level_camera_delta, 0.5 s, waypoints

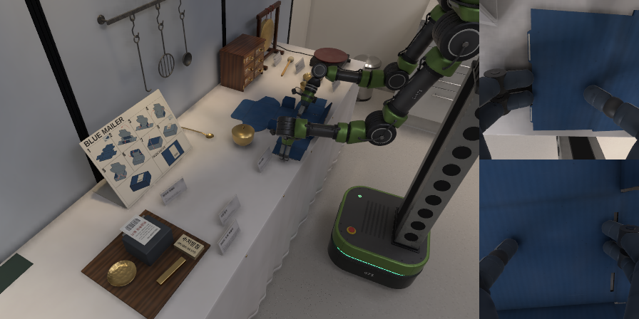R 317 987 1426, -17 98 9, 40 -2 92, 91, tips 0 -54 145, 12 53 147, -12 56 145. L 226 1004 1151, 4 99 11, 39 -12 91, 48, tips 0 33 129, 12 -32 130, -12 -32 130. Base. Camera 1006, 1 67 74, 100 -1 0

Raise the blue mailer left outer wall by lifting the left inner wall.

R501513501500499500499t500500501i500500500m500498501 L503485507503500502488t500500500i500500500m500502501 B500500500
